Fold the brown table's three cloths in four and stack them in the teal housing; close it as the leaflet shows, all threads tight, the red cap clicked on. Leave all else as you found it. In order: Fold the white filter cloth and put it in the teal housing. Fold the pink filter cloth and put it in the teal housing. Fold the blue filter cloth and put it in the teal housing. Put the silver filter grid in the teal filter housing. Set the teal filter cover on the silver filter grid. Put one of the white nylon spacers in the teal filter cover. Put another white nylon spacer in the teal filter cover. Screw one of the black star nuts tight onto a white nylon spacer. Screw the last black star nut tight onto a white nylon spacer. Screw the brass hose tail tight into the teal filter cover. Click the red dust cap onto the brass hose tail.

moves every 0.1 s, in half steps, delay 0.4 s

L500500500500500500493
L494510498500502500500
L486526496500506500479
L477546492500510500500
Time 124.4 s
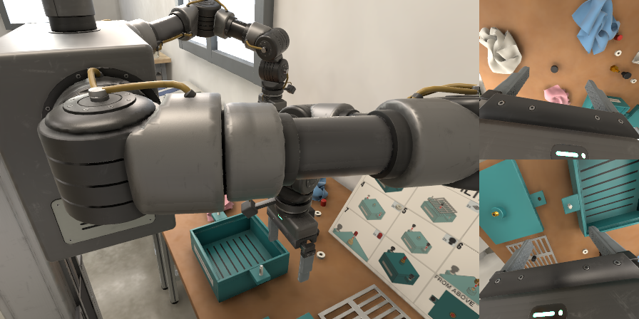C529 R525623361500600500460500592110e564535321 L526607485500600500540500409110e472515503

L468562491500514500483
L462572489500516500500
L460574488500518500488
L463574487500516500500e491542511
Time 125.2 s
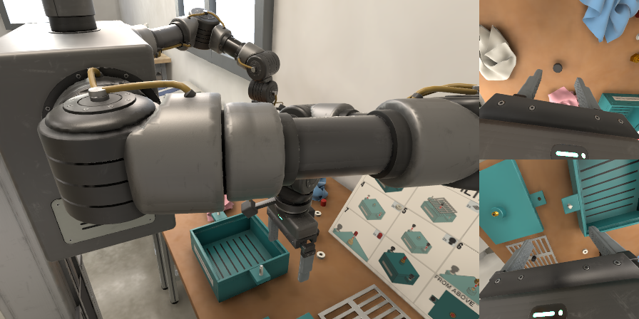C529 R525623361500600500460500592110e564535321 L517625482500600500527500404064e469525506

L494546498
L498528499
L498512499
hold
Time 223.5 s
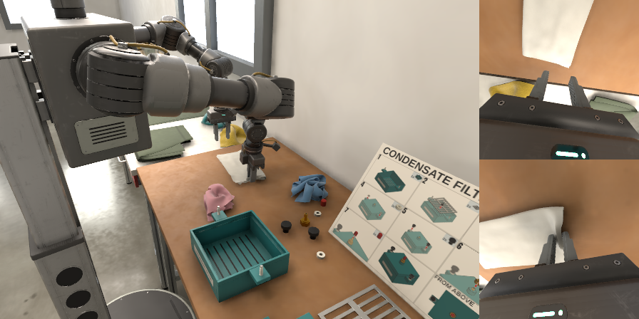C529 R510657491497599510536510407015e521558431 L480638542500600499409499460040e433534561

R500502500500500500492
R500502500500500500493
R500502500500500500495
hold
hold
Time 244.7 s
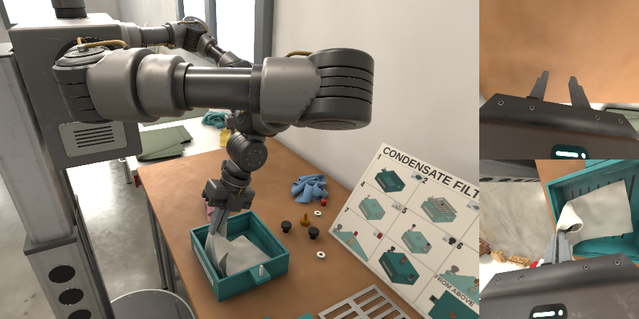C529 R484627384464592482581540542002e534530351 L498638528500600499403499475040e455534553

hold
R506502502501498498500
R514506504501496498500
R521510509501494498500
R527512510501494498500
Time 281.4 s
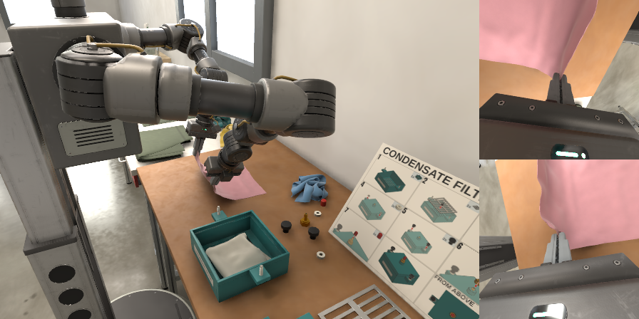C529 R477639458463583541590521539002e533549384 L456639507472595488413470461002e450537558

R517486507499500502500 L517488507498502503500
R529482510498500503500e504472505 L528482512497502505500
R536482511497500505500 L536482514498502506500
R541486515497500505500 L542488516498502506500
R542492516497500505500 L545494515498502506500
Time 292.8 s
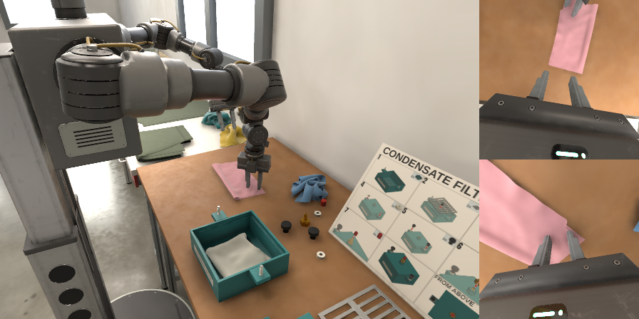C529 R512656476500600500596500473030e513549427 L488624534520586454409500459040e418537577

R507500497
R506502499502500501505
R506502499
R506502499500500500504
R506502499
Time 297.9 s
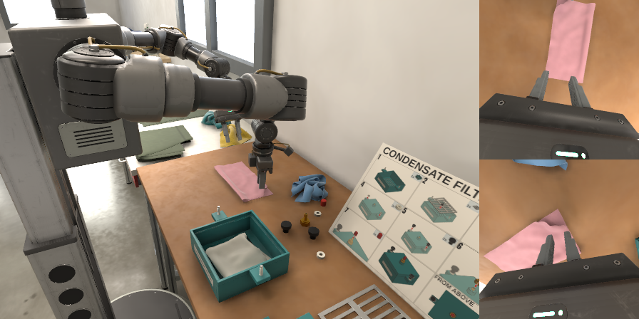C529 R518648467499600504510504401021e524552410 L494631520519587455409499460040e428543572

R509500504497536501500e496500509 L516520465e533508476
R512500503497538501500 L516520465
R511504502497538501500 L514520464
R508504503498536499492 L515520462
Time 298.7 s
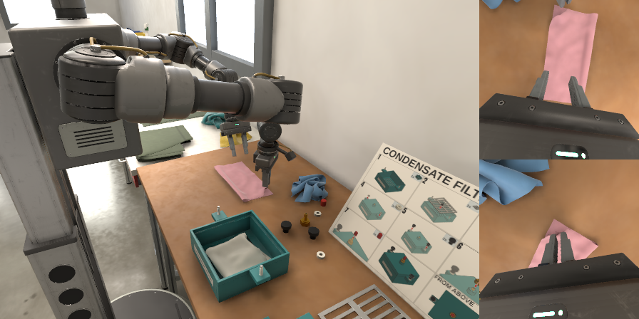C529 R523648469500600501459501409008e522555413 L500639506519588456408499460040e440549564

R504522505 L514548468
R501520506 L512542474
R497518505 L507534483
R491516506 L504522491
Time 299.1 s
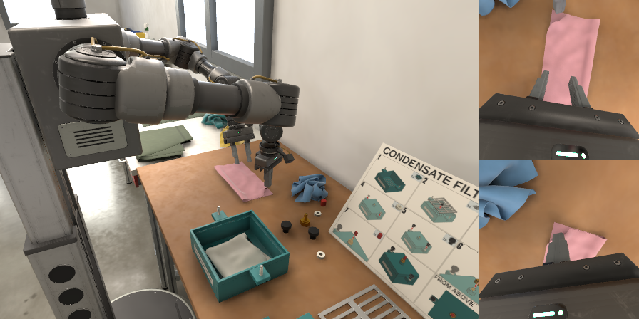C529 R524650469500600499441500419000e520557415 L503645499519588457408500460040e445553559

R492510504 L501512496
hold
R500500500
hold
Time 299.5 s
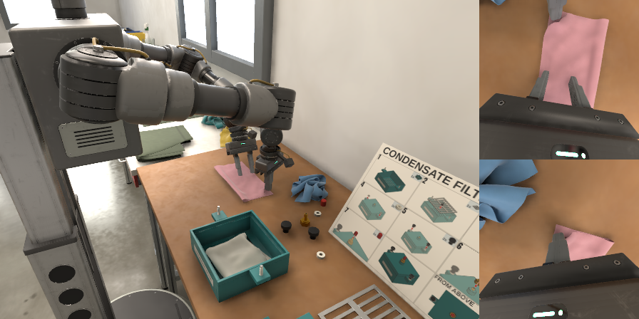C529 R524654471500600500441500419000e518559416 L506653493518588457408499460040e448560554

hold
hold
L500502500
L501504498
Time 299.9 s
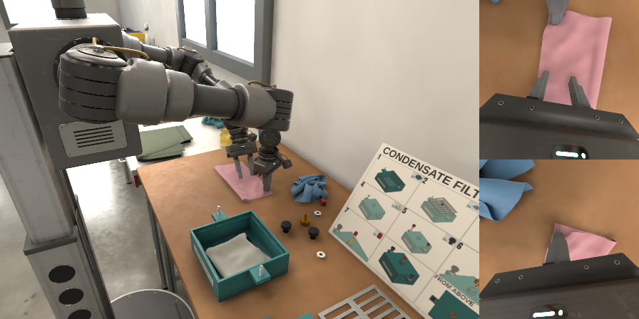C529 R523655471500600500441500419000e518560417 L506655493519588457408500460040e449561553

R500500500
L499504497
L499506497
hold
hold
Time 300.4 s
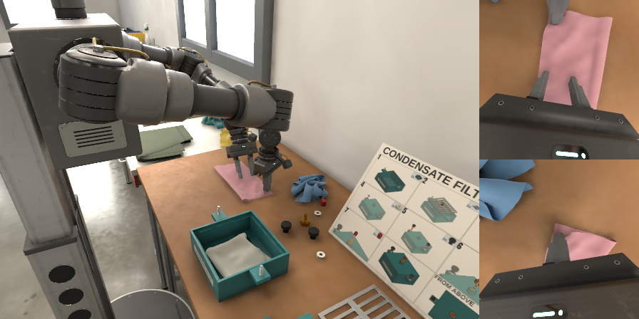C529 R523655471500600500441500419000e518560417 L506655493519588457408500460040e449561553

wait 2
R500502500
hold
R500502500
R503502499
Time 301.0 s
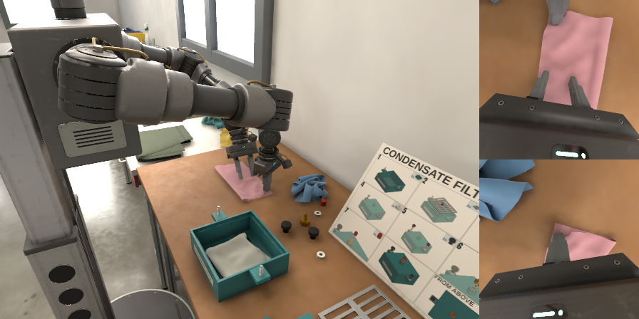C529 R523655471500600500441500419000e518560417 L506655492519588457409500460040e449562553

R505504496
R509504494
R510504492
R510502492
R509502494
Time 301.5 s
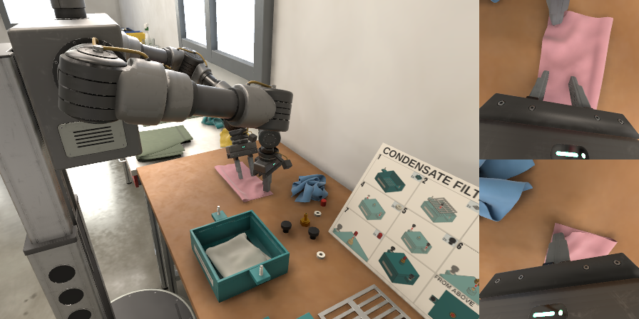C529 R523656471500600500441500419000e518560417 L506655492519588457409500460040e449562553

R509502494
R509502494 L499506497
R510502492
R510502492
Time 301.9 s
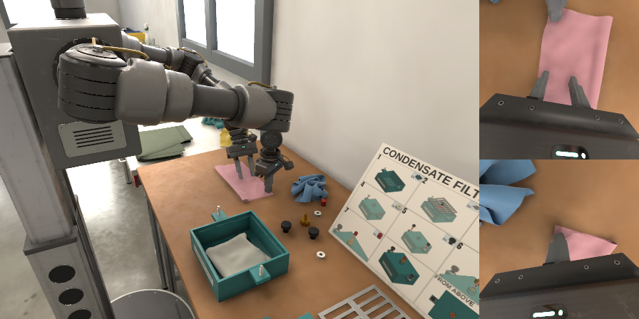C529 R525656470500600500441500419000e518561416 L506655492519588457409500460040e449562553

R512502493
R511502495
R508502496
R508502496
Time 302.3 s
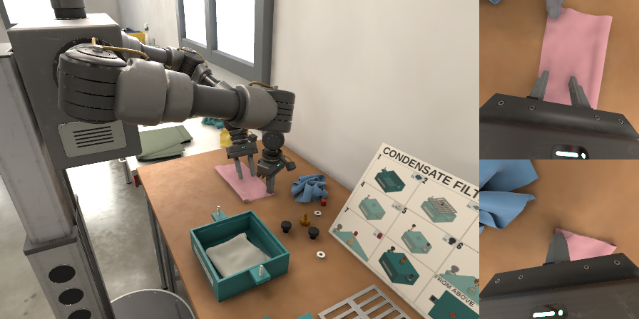C529 R526656469500600500441500419000e519560415 L506655492519588457409500460040e449562552

R509502494
R509502494
R509502494
R509502494
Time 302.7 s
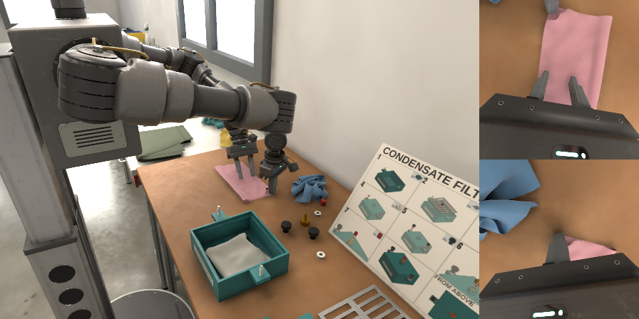C529 R528656468500600500441500419000e519560414 L506655492519588457409500460040e449562553

R509502494
hold
hold
hold
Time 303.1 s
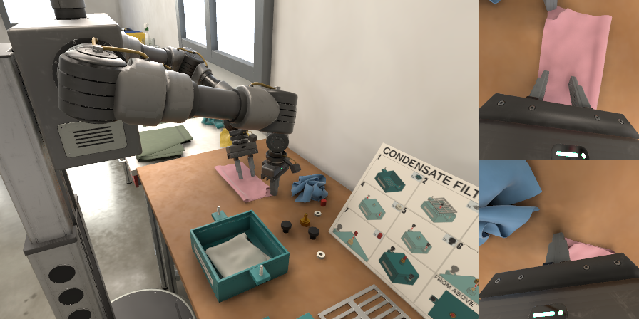C529 R530657467500600500441500419000e520560413 L506655492519588457409500460040e449562552

R500490500
R500482500500498500510
R496476499500490500507
R492476497503482499509
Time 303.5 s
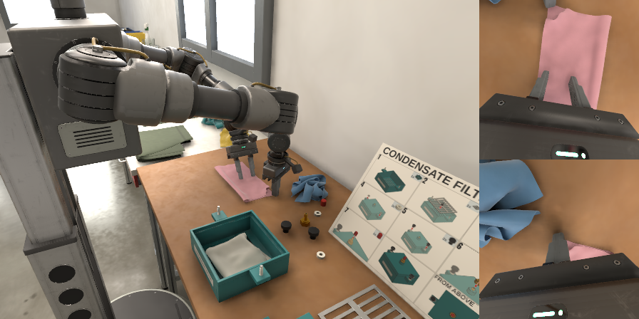C529 R531657466500600500441500419000e520560413 L506655492519588457409500460040e449562552

R488482497503472499500
R485490497503464499506
R482494498504460501500
R482494498504460501505
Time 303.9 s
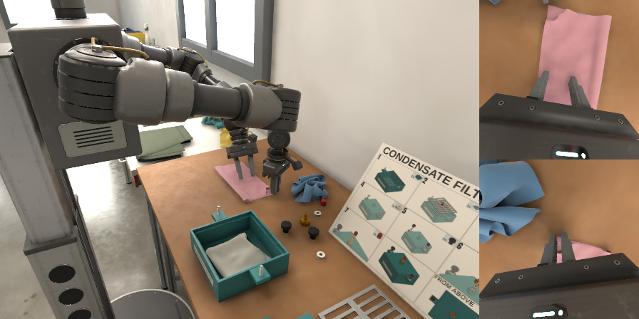C529 R530653466500600500444500417010e521559412 L506655492519588457409500460040e449562552

R483496496504460501500
R483496496503460499505
R483496496504460501500
R482494498504460501505
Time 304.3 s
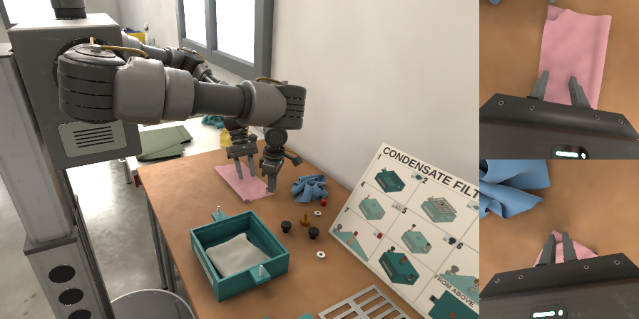C529 R527651465500600503466503406019e523556409 L506655492519588457409500460040e449562552

R483496496504460501500
R482496498503460499505
R482496495503460499500
R482494495504462501505
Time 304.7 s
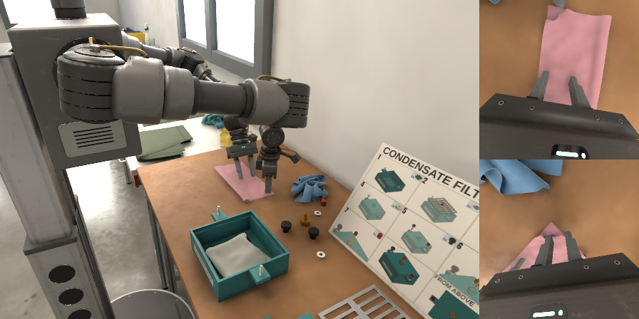C529 R523650464499600506494506400029e525554406 L506655492519588457409500460040e449562552

R483496496504464501500
R487496498503468499500e503486499
R489496498502474501500e503486499
R491496499502480501500e503490499
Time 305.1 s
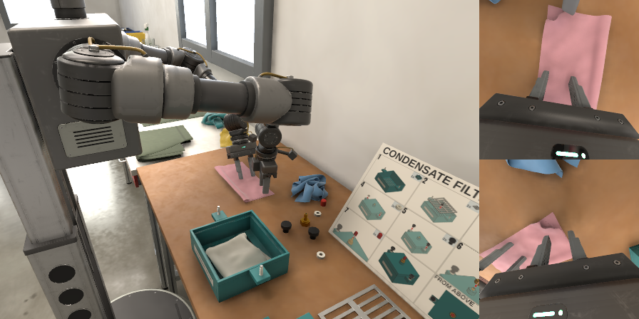C529 R520649464498600508521508403039e526552405 L506655492519588457409500460040e449562552

hold
hold
hold
R499506502
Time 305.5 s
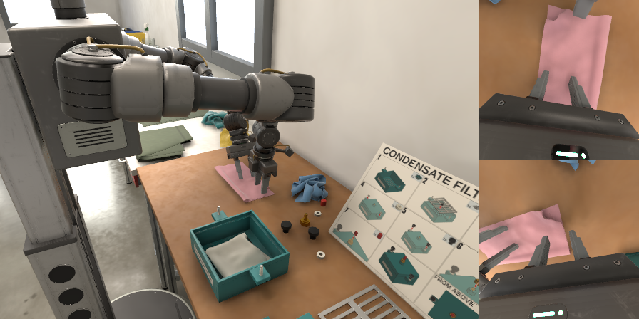C529 R517648463496599509541510409039e527550404 L506655492519588457409500460040e449562552

R498514503
R498522503
R498526503
R497528505500502500500
R497526505
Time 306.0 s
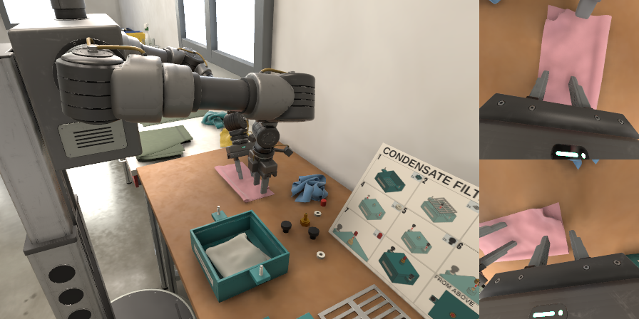C529 R517648463496599509543510411039e527550404 L506655492519588457409500460040e449562553

R498522503
R499516502
hold
hold
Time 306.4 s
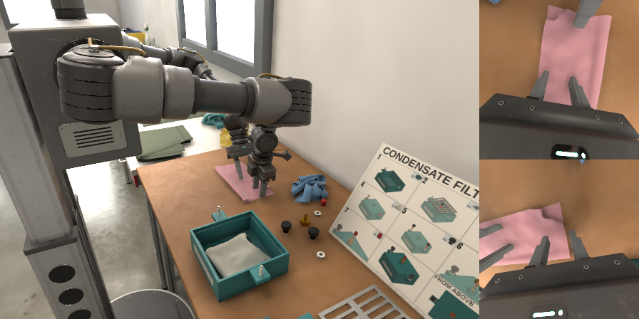C529 R516653464496599509543510410039e526553405 L506655492519588457409500460040e449562553

R500500500
hold
hold
hold
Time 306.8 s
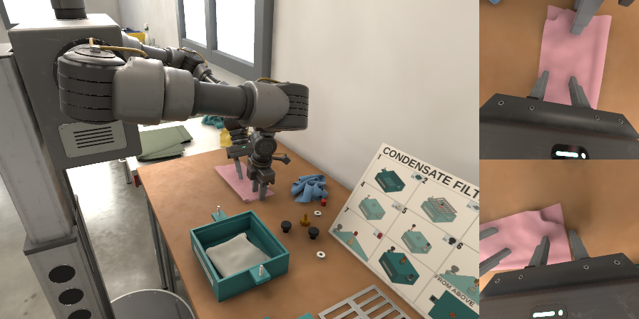C529 R515656464496599509543510410039e525556406 L506655492519588457409500460040e449562553

R500502500
R500504500
R500506500
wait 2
R499504502502500501497
R499504504
R498504506502500501493
R497504508
R496504507502500501495
R496502509
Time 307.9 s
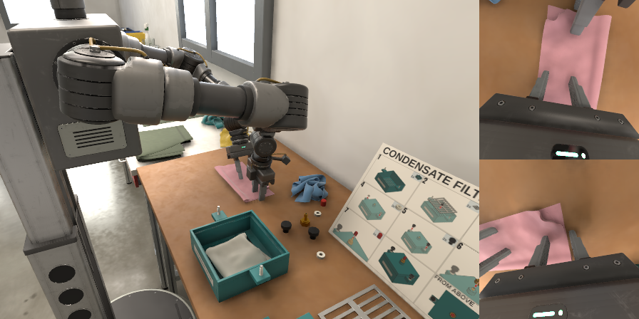C529 R515656464496600509543510410039e525556406 L506655492519588457409500460040e449562553

R497502508502500501495
R497502508500500500497
R497502505500500500496
R497504505
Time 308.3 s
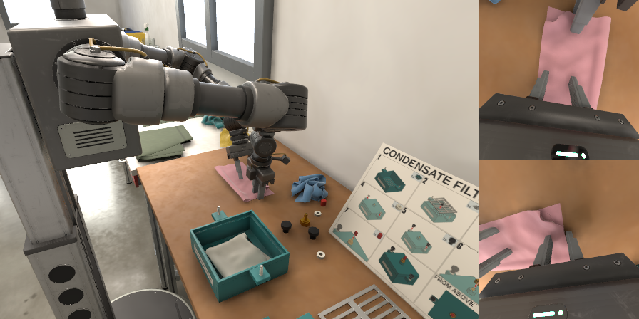C529 R515656465496599509543510410028e525556407 L506655492519588457409500460040e449562553

R498502506502500501490
R497502508
R498502506
hold
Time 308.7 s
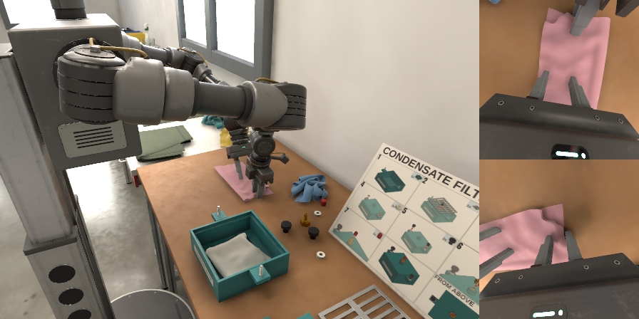C529 R515656466496599509543510410025e524556408 L506655492519588457409500460040e449562553

hold
R499502502500500500492
R499502502500500500492
R500502500500500500495
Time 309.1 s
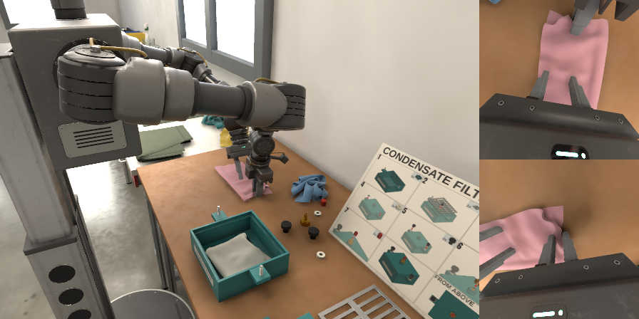C529 R514657467496599510543511410015e524556408 L506655492519588457409500460040e449562553

hold
hold
hold
L496490507
